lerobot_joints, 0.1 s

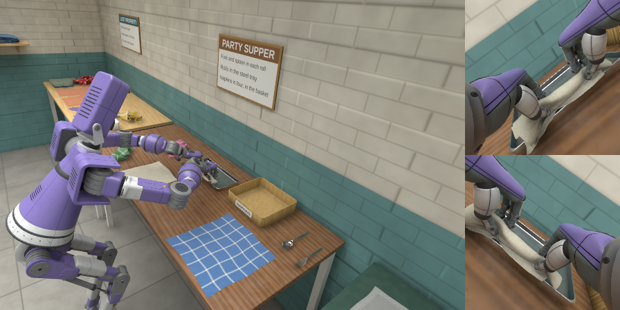R joints 101 29 -79 84 25 -48 61, 704 -52 45, 34 11 -93, 91 19 36, 5, tips 15 32 126, 21 53 126, 4 52 126, -13 48 122. L joints 102 31 -79 84 28 -46 57, 704 64 47, 34 -10 -93, -91 23 -36, 10, tips 15 -30 125, 22 -56 126, 4 -54 126, -13 -48 122. Torso joints 341. Base. Camera -117 -1212 937, 57 68 -46, 79 -61 7
{"right_j1.pos": 101.2, "right_j2.pos": 29.2, "right_j3.pos": -78.8, "right_j4.pos": 83.8, "right_j5.pos": 25.3, "right_j6.pos": -48.2, "right_j7.pos": 60.7, "right_grip.pos": 5, "right_thumb_x.pos": 15.3, "right_thumb_y.pos": 32.2, "right_thumb_z.pos": 126.1, "right_index_x.pos": 20.9, "right_index_y.pos": 52.6, "right_index_z.pos": 126.2, "right_middle_x.pos": 3.6, "right_middle_y.pos": 51.6, "right_middle_z.pos": 125.8, "right_ring_x.pos": -13.1, "right_ring_y.pos": 47.5, "right_ring_z.pos": 122.1, "left_j1.pos": 101.6, "left_j2.pos": 31.2, "left_j3.pos": -78.9, "left_j4.pos": 84.1, "left_j5.pos": 27.9, "left_j6.pos": -45.6, "left_j7.pos": 56.9, "left_grip.pos": 11, "left_thumb_x.pos": 15.4, "left_thumb_y.pos": -29.5, "left_thumb_z.pos": 125.2, "left_index_x.pos": 21.5, "left_index_y.pos": -55.8, "left_index_z.pos": 125.9, "left_middle_x.pos": 4.2, "left_middle_y.pos": -54.0, "left_middle_z.pos": 126.1, "left_ring_x.pos": -13.1, "left_ring_y.pos": -48.2, "left_ring_z.pos": 122.2, "t1.pos": 340.8, "forward.pos": 0.0, "left.pos": 0.0, "turn_left.pos": 0.0}

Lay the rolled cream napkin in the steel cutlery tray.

{"right_j1.pos": 101.3, "right_j2.pos": 27.1, "right_j3.pos": -78.8, "right_j4.pos": 78.5, "right_j5.pos": 24.9, "right_j6.pos": -44.7, "right_j7.pos": 59.7, "right_grip.pos": 0, "right_thumb_x.pos": 17.1, "right_thumb_y.pos": 54.4, "right_thumb_z.pos": 119.1, "right_index_x.pos": 19.9, "right_index_y.pos": 40.4, "right_index_z.pos": 121.3, "right_middle_x.pos": 4.1, "right_middle_y.pos": 46.4, "right_middle_z.pos": 123.4, "right_ring_x.pos": -12.9, "right_ring_y.pos": 46.6, "right_ring_z.pos": 121.7, "left_j1.pos": 101.4, "left_j2.pos": 29.2, "left_j3.pos": -79.2, "left_j4.pos": 78.8, "left_j5.pos": 27.0, "left_j6.pos": -41.7, "left_j7.pos": 56.4, "left_grip.pos": 0, "left_thumb_x.pos": 16.6, "left_thumb_y.pos": -48.7, "left_thumb_z.pos": 119.6, "left_index_x.pos": 20.7, "left_index_y.pos": -45.3, "left_index_z.pos": 122.0, "left_middle_x.pos": 4.7, "left_middle_y.pos": -48.2, "left_middle_z.pos": 123.6, "left_ring_x.pos": -12.9, "left_ring_y.pos": -47.4, "left_ring_z.pos": 121.9, "t1.pos": 341.8, "forward.pos": -0.1, "left.pos": -0.1, "turn_left.pos": 0.0}
